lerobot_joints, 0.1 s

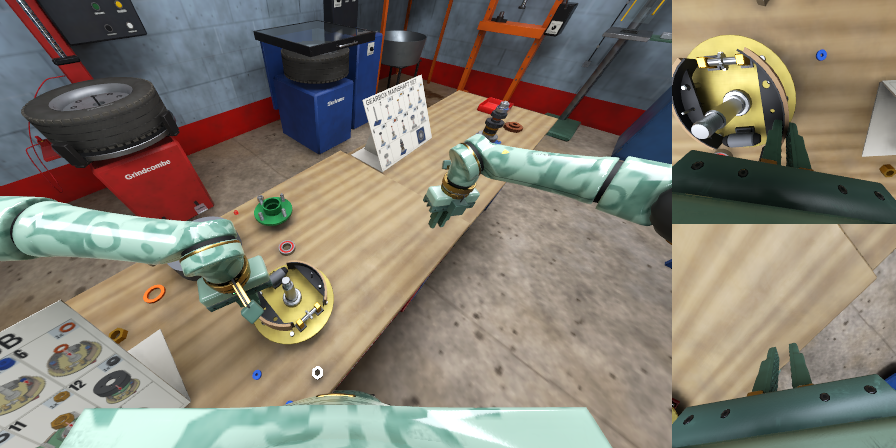R joints 89 43 -102 81 -118 87 4, 536 -283 107, 0 0 -100, 16 -99 0, 16. L joints 89 48 -109 134 -137 92 -91, 310 180 110, 0 1 -100, -45 89 1, 8. Torso joints 371. Base. Head 0 50. Camera 132 0 584, 64 0 -77, 0 -100 0
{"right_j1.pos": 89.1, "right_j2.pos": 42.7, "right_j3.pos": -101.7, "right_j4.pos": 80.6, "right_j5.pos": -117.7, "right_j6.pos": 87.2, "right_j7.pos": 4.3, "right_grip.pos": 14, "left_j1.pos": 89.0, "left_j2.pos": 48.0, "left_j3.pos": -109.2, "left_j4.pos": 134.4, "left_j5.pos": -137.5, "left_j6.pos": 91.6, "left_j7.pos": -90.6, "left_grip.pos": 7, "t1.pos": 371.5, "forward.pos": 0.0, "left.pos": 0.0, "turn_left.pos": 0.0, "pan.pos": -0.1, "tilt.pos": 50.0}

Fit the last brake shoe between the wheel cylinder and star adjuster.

{"right_j1.pos": 89.1, "right_j2.pos": 42.7, "right_j3.pos": -101.7, "right_j4.pos": 80.7, "right_j5.pos": -117.7, "right_j6.pos": 87.2, "right_j7.pos": 4.3, "right_grip.pos": 14, "left_j1.pos": 87.8, "left_j2.pos": 48.8, "left_j3.pos": -109.3, "left_j4.pos": 134.0, "left_j5.pos": -137.5, "left_j6.pos": 90.0, "left_j7.pos": -90.9, "left_grip.pos": 0, "t1.pos": 371.5, "forward.pos": 0.0, "left.pos": 0.0, "turn_left.pos": 0.0, "pan.pos": -0.1, "tilt.pos": 50.0}
